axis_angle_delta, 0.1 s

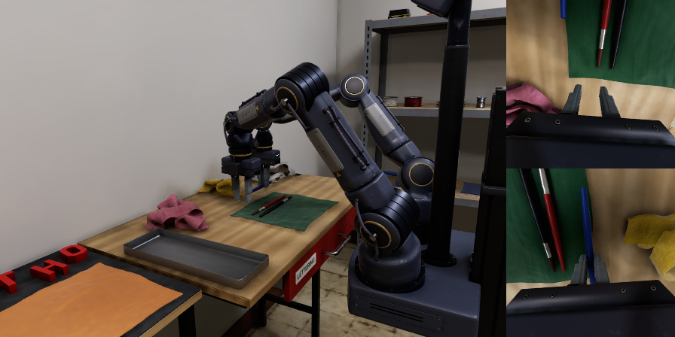R 543 -82 855, 0 0 -100, 100 -1 0, 11. L 497 123 871, 0 -1 -100, -100 0 0, 30. Base. Camera -106 1013 1219, 52 -82 -24, -85 -53 -3

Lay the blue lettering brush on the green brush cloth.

right position: -2.3 1.8 0.2; rotation: -0.06 0.39 0.92 0.4; gripper: 0.8
left position: 1.2 0.8 -0.1; rotation: 0.05 1.00 0.00 0.6; gripper: 3.4
base: 0.0 0.0 0.0
